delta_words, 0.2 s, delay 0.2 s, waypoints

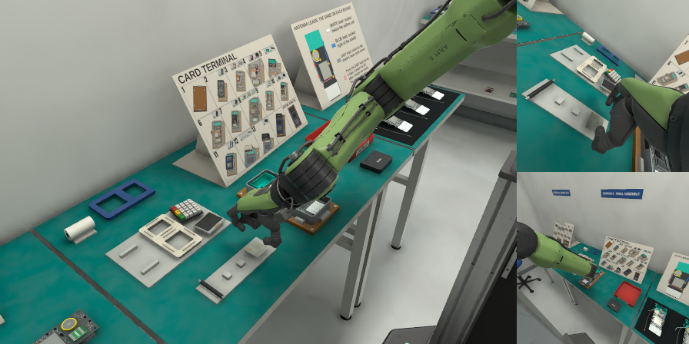R -7 584 604, -2 100 0, -81 -1 59, 29, tips 16 16 107, 16 78 107, 6 43 75, -10 40 66. Base. Camera 1443, 0 57 82, 100 0 0

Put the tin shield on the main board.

R right 5 down 3 near 2 tipright 1 close 1t500500500i500500500m500500500r500500500 B500500500
